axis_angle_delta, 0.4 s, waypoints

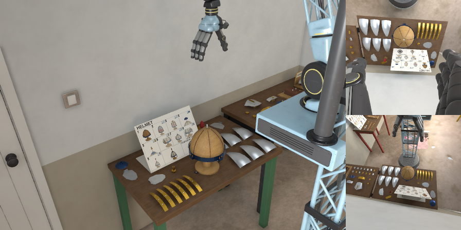R 637 35 738, 0 0 -100, 0 100 0, 152, tips 0 -92 176, 30 90 178, 0 90 178, -30 90 178. Base. Camera -449 1008 1200, 73 -48 -49, -58 -81 -6

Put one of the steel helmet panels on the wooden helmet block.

position: 0.0 -1.0 -3.1; rotation: 0.01 0.14 -0.99 8.5; gripper: 14.9; thumb: 0.0 0.7 0.0; index: 0.0 -0.7 0.0; middle: 0.0 -0.7 0.0; ring: 0.0 -0.7 0.0
base: 0.0 0.0 0.0
